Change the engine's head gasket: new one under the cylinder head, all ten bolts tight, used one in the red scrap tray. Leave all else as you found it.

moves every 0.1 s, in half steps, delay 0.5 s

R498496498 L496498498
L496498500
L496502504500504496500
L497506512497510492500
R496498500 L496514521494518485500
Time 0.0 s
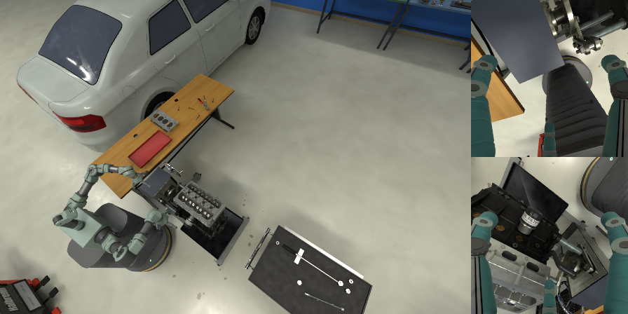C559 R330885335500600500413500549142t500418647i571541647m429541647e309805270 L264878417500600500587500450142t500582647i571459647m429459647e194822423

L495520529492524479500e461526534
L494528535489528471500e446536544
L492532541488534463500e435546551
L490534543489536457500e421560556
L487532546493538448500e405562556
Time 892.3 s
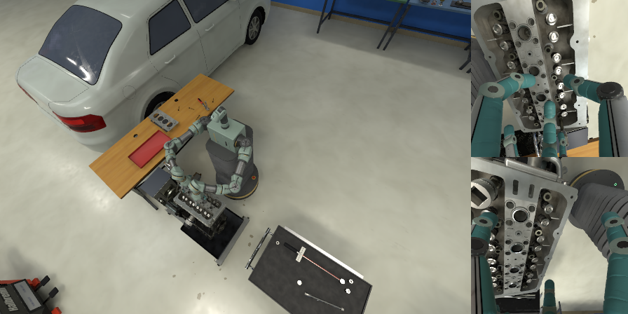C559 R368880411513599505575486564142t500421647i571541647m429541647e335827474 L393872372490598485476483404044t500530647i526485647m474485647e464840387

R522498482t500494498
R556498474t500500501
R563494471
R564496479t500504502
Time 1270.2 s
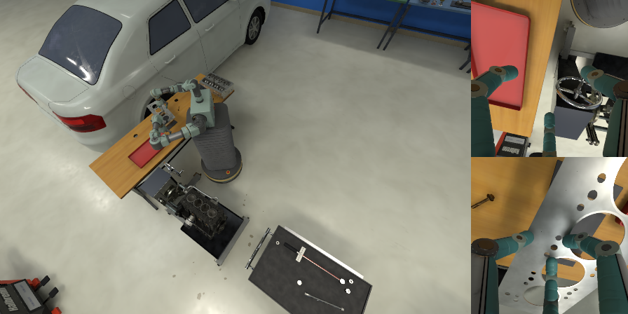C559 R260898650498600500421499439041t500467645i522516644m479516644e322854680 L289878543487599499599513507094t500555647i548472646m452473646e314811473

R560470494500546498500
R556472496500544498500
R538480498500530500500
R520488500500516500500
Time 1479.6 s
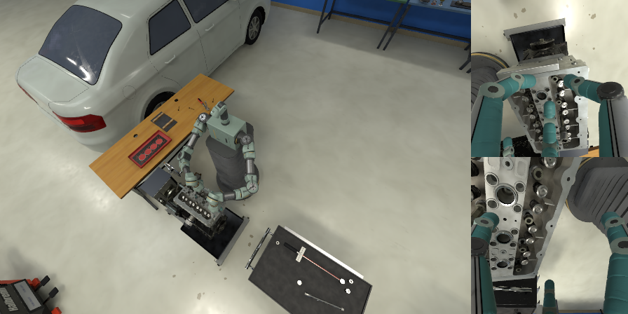C559 R395883398514599505573486567142t500419647i571541647m429541647e360844458 L426873349490598486475484405044t500530647i526485646m475485647e495833382

R524488437
R515486436t500492498
R498490438t500486496
R484496482t500488496
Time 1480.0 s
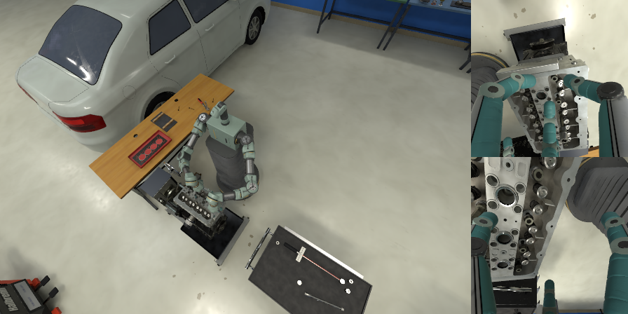C559 R395883398514599505573486567142t500418647i571541647m429541647e361844457 L425872349490598486475483405044t500530647i526485646m475485647e495833382

R479500532t500497499
R473502567t500502500
R471502573
R485504572t500505502
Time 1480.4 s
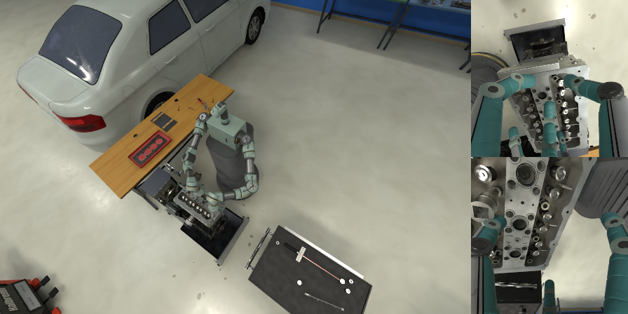C559 R399881387515599506573485567142t500426649i571541647m429541647e374838450 L426872350490598486475483405044t500530647i526485646m475485647e495833382

R506508574t500511505
R516506555t500510504
Rt500503501e491514509
Rt500499500
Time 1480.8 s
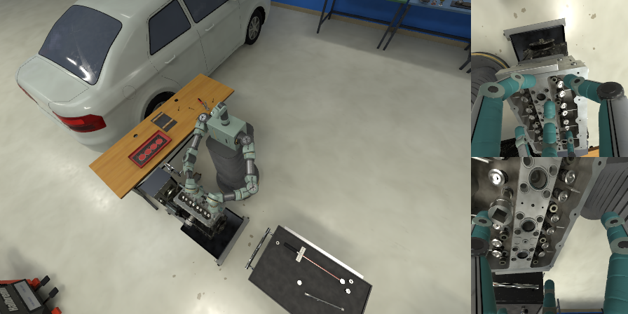C559 R395881388514599505573487568142t500410643i571541647m429541647e368841453 L425873349490598486475484405044t500530647i526485646m475485647e495833382

Rt500498499
hold
hold
hold
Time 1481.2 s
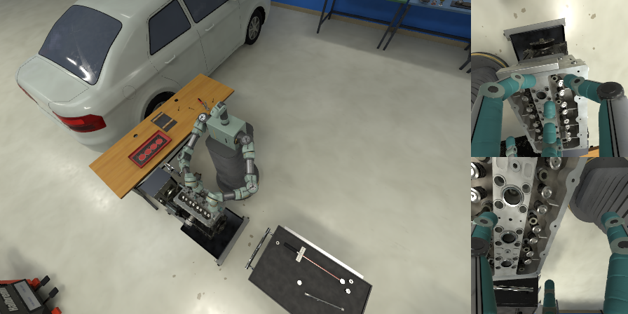C559 R395883398514599505573487567142t500419647i571541647m429541647e360844458 L425872349490598486474483405044t500530647i526485646m475485647e495833382

R506492477
R511490451
R521488433
R524490437e578460458
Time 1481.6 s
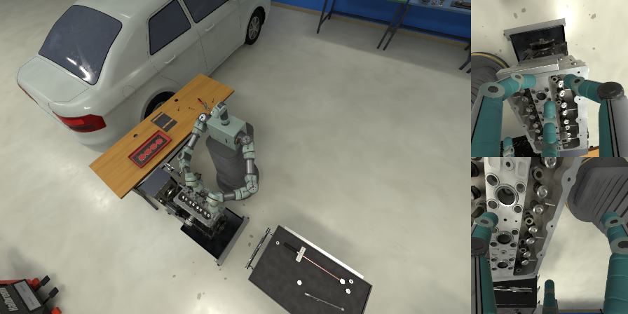C559 R395883398514599505573486567142t500418647i571541647m429541647e361845458 L425873349490598486475484405044t500530647i526485646m475485647e495833382

R521486435t500494498
R517486432t500488496
R512490459t500480494
R507504485502500502500t500470491i499500500m501499500 B500500500
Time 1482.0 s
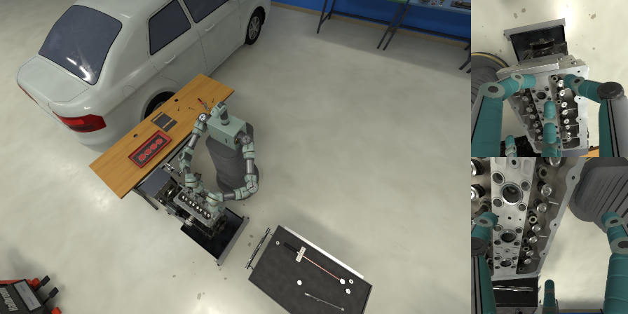C559 R396883395514599505573486567142t500418647i571541647m429541647e364844455 L425872349490598486475483405044t500530647i526485646m475485647e495833382

Rt500463488
Rt500462486
R501502492498484498500t500463484
R501500490t500461483
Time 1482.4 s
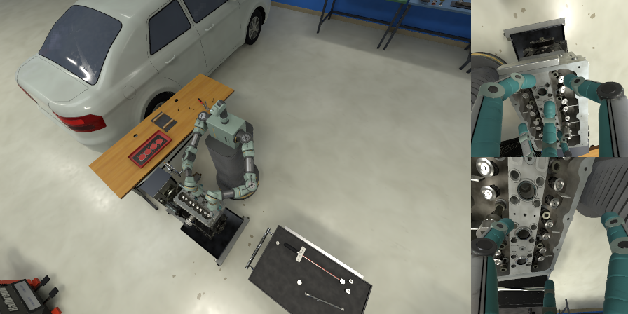C559 R394882388514599506579486559133t500441652i571541647m429541647e374837450 L424871352490598485474483405044t500530647i526485646m475485647e494833382

R499498488t500462482
R499496486t500464481
R499496488t500465481
R499496490t500466481
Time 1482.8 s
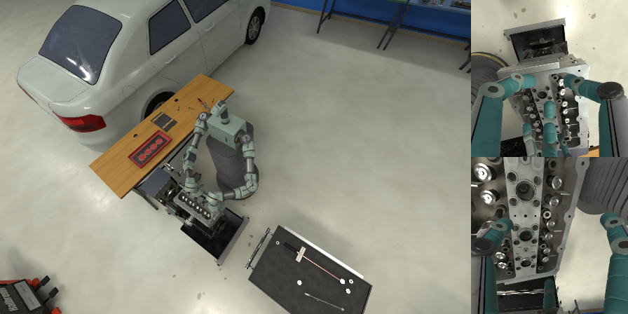C559 R395882388512599507584486553135t500435651i570541647m430540647e374838450 L425872350490598486475483405044t500530647i526485646m475485647e494833382

hold
R495494490
R493494491
R493494493t500471483
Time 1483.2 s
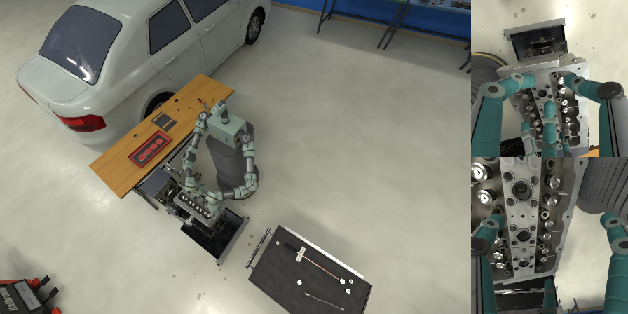C559 R395883389514599506583485553141t500425649i570541647m430540647e373839451 L424872351490598485474483405044t500530647i526485646m475485647e494833382

R493494493t500472484
R493494493
R490492505496480502500t500473485
R485492530494468503500t500475486
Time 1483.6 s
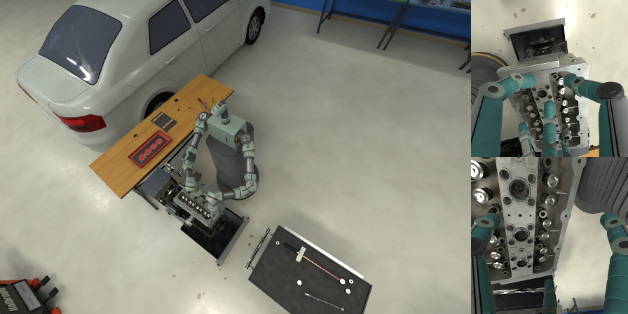C559 R396883389514599507583484554142t500421646i570541647m430540647e372840451 L425872351490598485474483405044t500530647i526485646m475485647e494833382

R481490550492462503500
R484486560494468501500t500485491
R492490559t500515509
R498490542t500522513
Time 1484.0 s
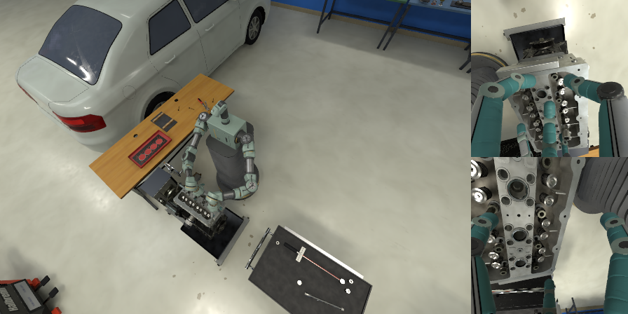C559 R396883390515599507582484554142t500419646i570541647m430540647e371840452 L425872350490598486474483405044t500530647i526485646m475485647e494833382

R500492522t500520511
hold
Rt500504502
hold
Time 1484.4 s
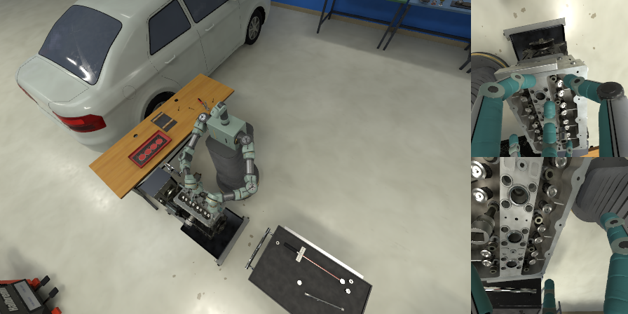C559 R394883395512599506573487567142t500395633i570541647m430540647e362842456 L424873349490599486474484405044t500530647i526485646m475485647e494833382

hold
R499466512
R492440523
R464436540
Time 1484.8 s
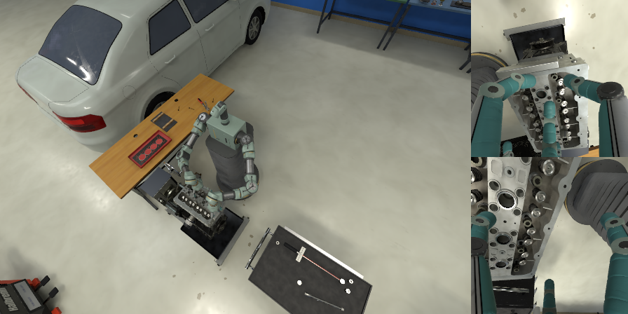C559 R394881400512599506571487569142t500418646i570541647m430540647e358843459 L425872350490598486474483405044t500530647i526485646m475485647e495833382

R431462555500502500500 L495496509
R406484564502504498500 L466498526
R398492567502506498500 L433502547
R396492567 L406504564
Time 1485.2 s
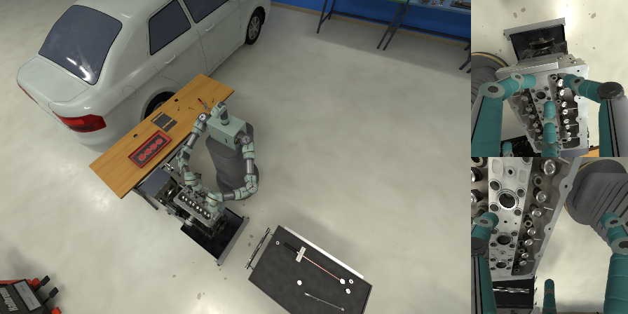C559 R393881400513599506571487569142t500419647i570541647m430540647e358842459 L424873350490598486474484405044t500530647i526485646m475485647e495833382

R399492569500504500500 L401504571
R401492569500504500500 L401504571
R402490567 L403502570
R402490567502504500500e444488578 L403504570500498500500
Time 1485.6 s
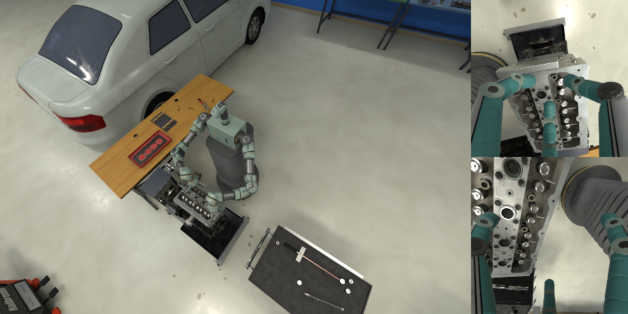C559 R385873408512599505572487568142t500419647i570541647m430540647e347835465 L424873350490598486474484405044t500530647i526485646m475485647e494833382

R406492562e451480571 L403504570
R434494543 L401504571
R468496523 L406504566
R495498507500500500500 L437502547
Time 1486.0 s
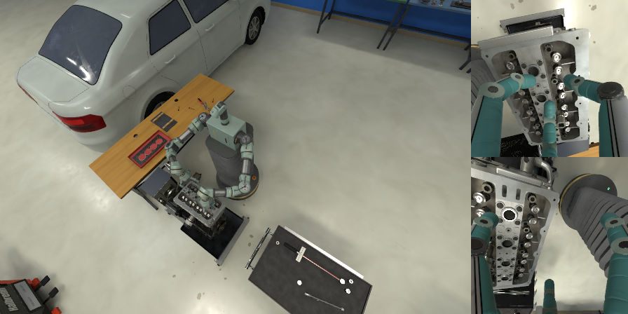C559 R365872421513599505574487566142t500419647i570541647m430540647e331834482 L405874363490598486474483405044t500530647i526485646m475485647e477832383

L472500523
hold
hold
hold
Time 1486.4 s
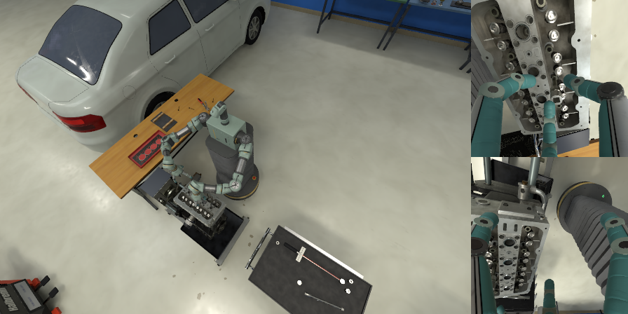C559 R351871430514599505575486565142t500419647i570541647m430540647e324831492 L390875373491599486475484405044t500530647i526485646m475485647e465831386

hold
hold
R502498500 L502498502
R504498498 L504498500
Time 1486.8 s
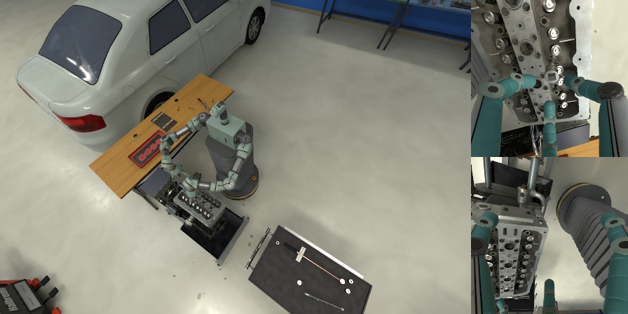C559 R349871430514599505575486565142t500419647i570541647m430540647e324831493 L381876379491598485475483405044t500530647i526485646m475485647e457831389

hold
L504498500
hold
hold
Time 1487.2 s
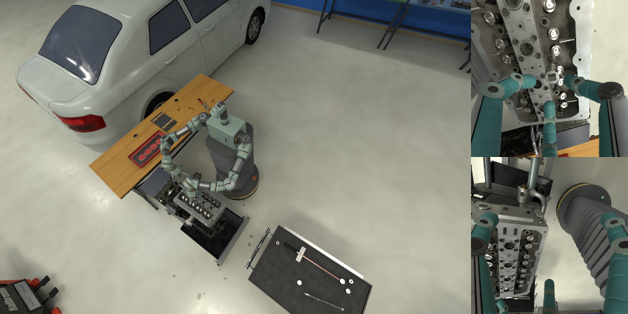C559 R350871430514599506575486565142t500419647i570541647m430540647e324831493 L381876379490598486475483405044t500530647i526485646m475485647e457831389

hold
L502510498
L501522494
L501532492
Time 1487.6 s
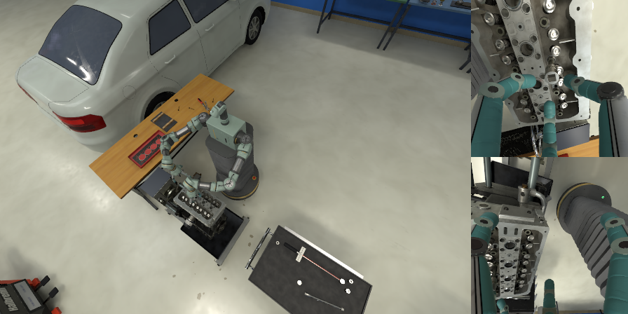C559 R350871430514599506575486565142t500419647i570541647m430540647e324831492 L382876379490598486475484405044t500530647i526485646m475485647e457831389

L499532492
L499532492e491536511
L499530492
L501520494
hold
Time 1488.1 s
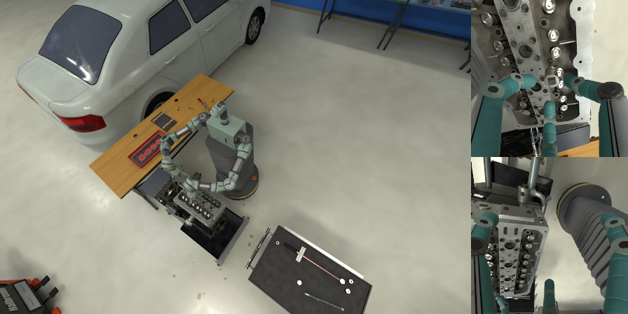C559 R350871430514599506575486565142t500419647i570541647m430540647e324831492 L381878378490598486475484405044t500530647i526485646m475485647e457832389

hold
hold
hold
hold
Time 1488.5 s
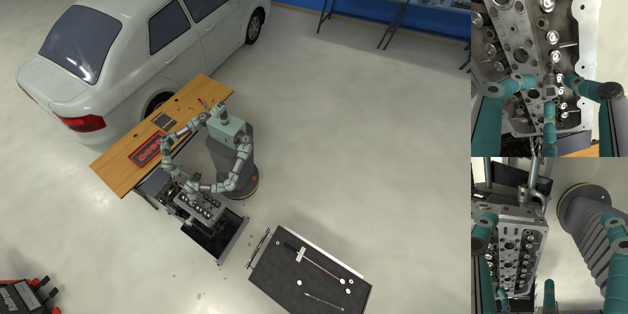C559 R350871430514599506575486565142t500419647i570541647m430540647e324831492 L381885376490599486475484405044t500530647i526485646m475485647e456838391

Lt500492500i493504500m507504500
Lt500488500i490506500m511506500
Lt500488500i490506500m510506500
Lt500495498i494503498m506504497
Lt500485493i482511490m518511489
Lt500483491i479512487m521512487
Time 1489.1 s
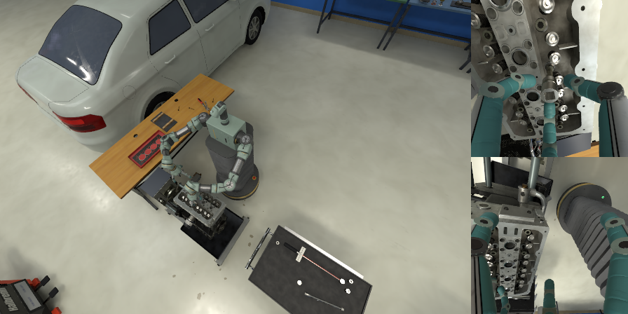C559 R350871430514599506575486565142t500419647i570541647m430540647e324831492 L381885376490598486475483405043t500530647i526485646m475485647e456839391

Lt500478488i474515481m526514482
Lt500475485i469518476m530516478
Lm529516478
Lm528515479
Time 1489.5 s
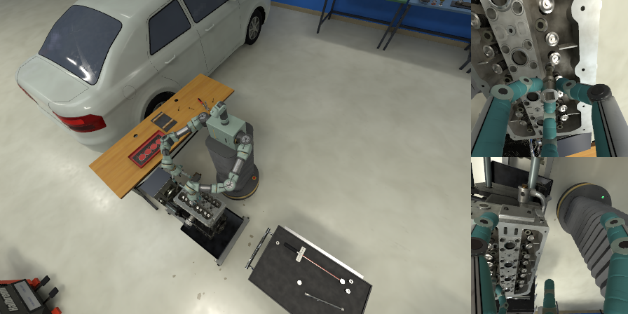C559 R350871430514599506575486565142t500419647i570541647m430540647e324831492 L381885376490598486475483405021t500519646i516491646m485491646e456839391

Lt500476486i470517477
Lm527515480
R486496516
R454496537 L502496504
R424496558 L502492504
R409498570 L503482506
R424498560 L503466508
R456498537 L507450509
R485496514 L509440509
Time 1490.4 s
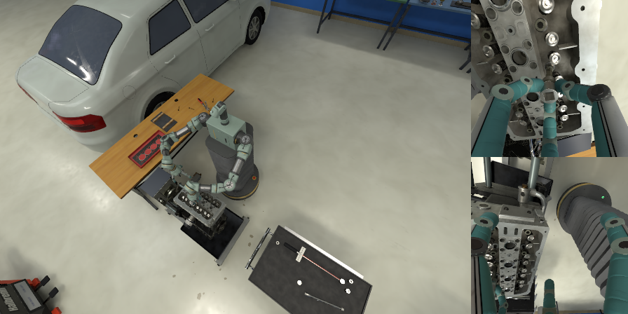C559 R349871430514599506575486565142t500419647i570541647m430540647e324831493 L381885376490598486475483405016t500517645i515492645m487493644e456839391

L511436509t500478487i471518478m527514481
L492446519
L456466541
L422486560
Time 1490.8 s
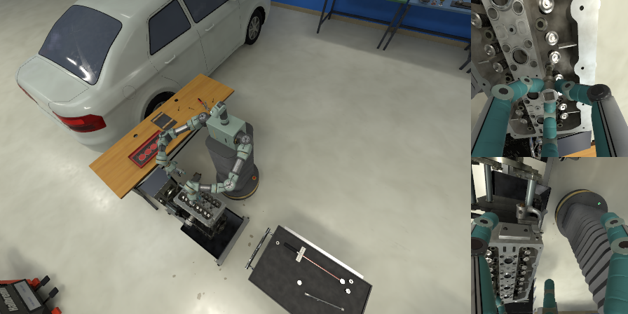C559 R335871440514599505575486565142t500419647i570541647m430540647e318831505 L381883376490598486475484405016t500516645i515491645m487493644e456837390

L405494570
L420498559
L454502537m527513481
L487504511
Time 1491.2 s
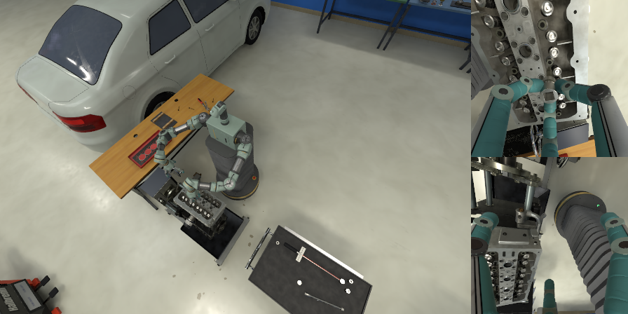C559 R333871442514599506575486565142t500419647i570541647m430540647e318831507 L381873379490598485475483405016t500516645i515491645m487493644e454829390

hold
hold
hold
hold
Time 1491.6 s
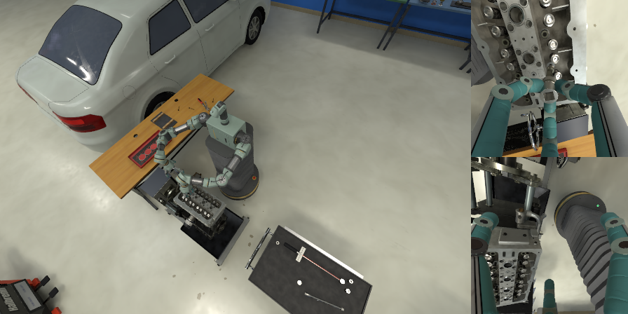C559 R333871442514599506575486565142t500419647i570541647m430540647e318831507 L367872388491599486475484405016t500516645i515491645m487493644e442827396

hold
L500508500498498496500
L500520496497498492500
L500526496497498492500m527512482
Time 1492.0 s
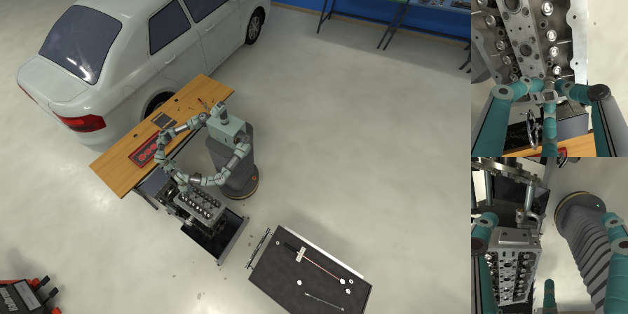C559 R333871442514599506575486565142t500419647i570541647m430540647e318831506 L365873389490598485475483405016t500516645i515491645m487493644e440828398

L500520498
hold
hold
hold
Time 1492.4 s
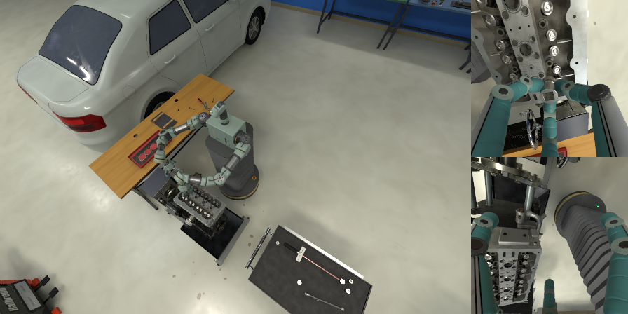C559 R333871442514599506575486565142t500419647i570541647m430540647e318831507 L364874389491598485475483405016t500516645i515491645m487493644e439828399

hold
hold
L506496501
hold
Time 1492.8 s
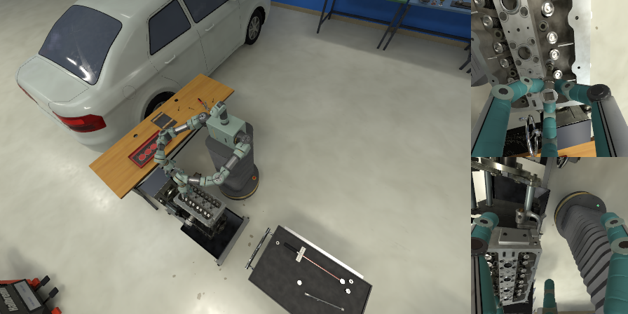C559 R333871442514599506575486565142t500419647i570541647m430540647e318831506 L364878389494599484475483405016t500516645i515491645m487493645e438830400

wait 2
L506498497500500502500
L508500497503500506500
L506502497502502504500
L506502499500506502500
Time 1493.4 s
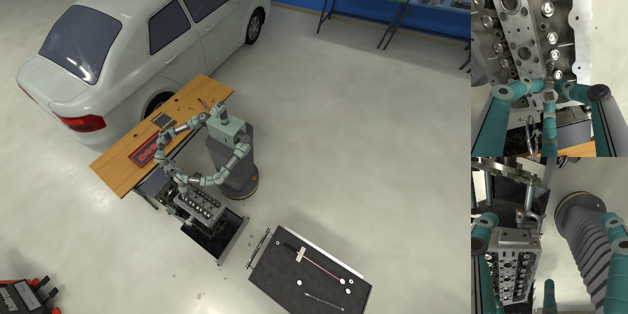C559 R333871442514599506575486565142t500419647i570541647m430540647e318831506 L364878389494599484475483405016t500516645i515491645m487493645e438830400

L502502502498514500500
L502500502498522498500
L502500502498526496500
L504500500498528496500t501478487i471519477m527512482
L504502502498528496500
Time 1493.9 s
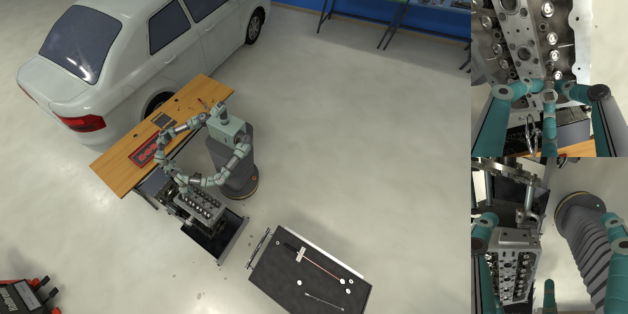C559 R333871442514599506575486565142t500419647i570541647m430540647e318831506 L365878388492599485475484405016t500516645i515491645m487493645e439831399

L504502502498528496500
L504500502498528496500
L504496502498528496500
L504494502496530496500
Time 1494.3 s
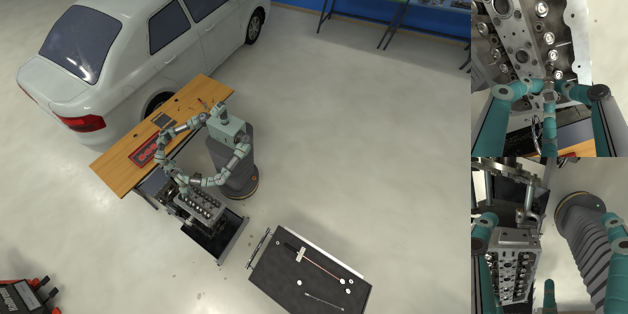C559 R333871442514599506575486565142t500419647i570541647m430540647e318831506 L364879388492598485465483408016t500516645i515491645m487493645e439832399

L504496502496530496500t501478487i470519476
L504496502496528496500
L504498502498528496500
L504500502498524496500
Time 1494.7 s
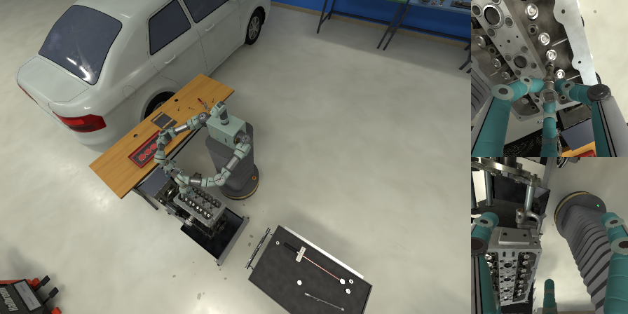C559 R333871442514599506575486565142t500419647i570541647m430540647e318831506 L364880388492599485448483416016t500516645i515492645m487492645e439833399

L504500502498520498500
L504500502498512498500
L504496502500506500500
L504496502
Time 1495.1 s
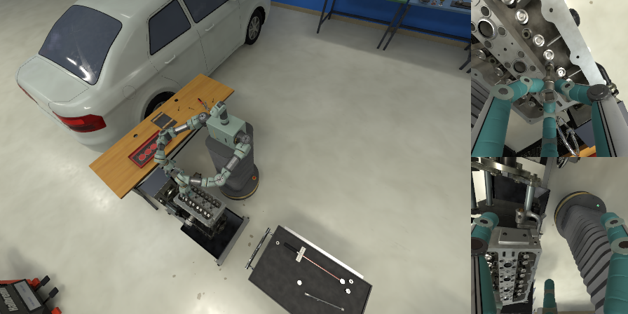C559 R333871442514599506575486565142t500419647i570541647m430540647e318831506 L365879388492598484435482426016t500516645i515492645m487492645e439834399

hold
Lt501478487m526511483
Rt500499500i501500500m499501500 L504498502t501483491i476515483m520509488
L504500502500502500500t500494498i491505496m507503497
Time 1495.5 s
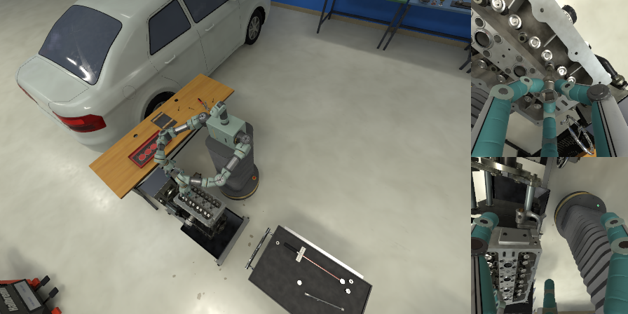C559 R333871442514599506575486565142t500419647i570541647m430540647e318831506 L365880388491598484426483435016t500516645i515492645m487492645e440835399

L504502500500504500500t500501500i501500500m499500500
Lt500502500i502499500m499499500
Lt500503500i503499500m498498500
Lt500504500i503499500m497498500
Lt500510500i508495500m490494500
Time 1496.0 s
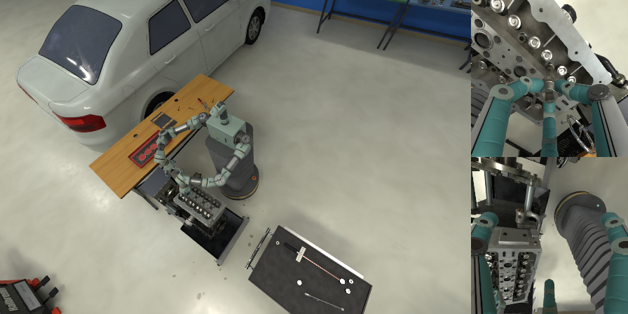C559 R333871442514599506575486565142t500418647i571541647m429541647e318831506 L365880388491598484426483435017t500517645i515491645m487492645e440835399

Lt500509501i507496501m490494501
L504492504i506496501
L507468507
R508496497 L515444507500498500500t500501500
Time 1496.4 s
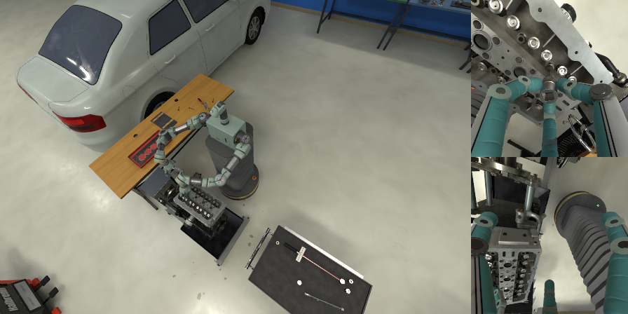C559 R333871442514599506575486565142t500418647i571541647m429541647e318831506 L365881388491598485424483437023t500520646i518490646m484491645e440835399

R534500478 L543444485500486502500t500501500
R564502455 L574466460502474504500
R590506434e536512418 L600488437505464506500
R597508428e543516411 L607496430507462507500
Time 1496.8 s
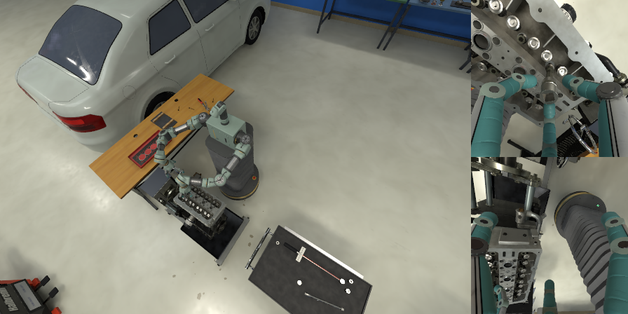C559 R333871442514599506575486565142t500418647i571541647m429541647e318831506 L365880388491598485424483437043t500529647i526485647m474485646e440835399

R597510428 L608498432505460508500
R595508432 L606496435505460508500
R594506434 L604496437505460506500e591506470
R594506434 L604494437505460506500e590510477
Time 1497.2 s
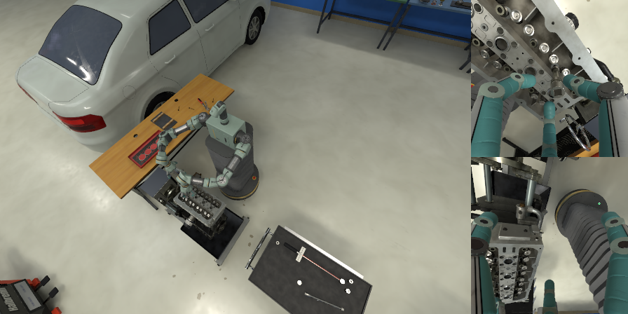C559 R339872438514599505575486565142t500418647i571541647m429541647e319831503 L372873385491598484431482430044t500530646i526485647m474485646e445830395

R593508432 L604496437505460506500e586506481
R590510434 L600496437505462506500e581504486
R575512446 L570496457504474504500
R555516464 L536496480
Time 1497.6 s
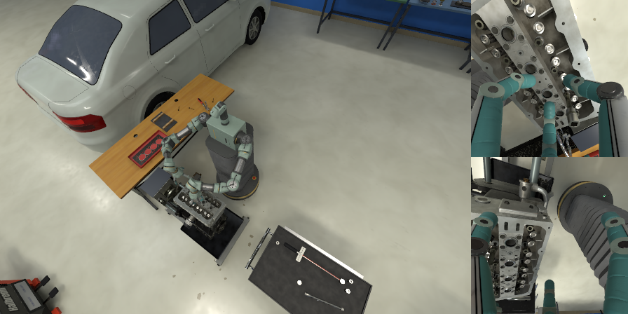C559 R357874423514599506575486565142t500418647i571541647m429541647e328833485 L392873371490598485453482414044t500530646i526485647m474485646e467830385

R541514490
R535510506
R532500497 L496496504498500500500
R525494473
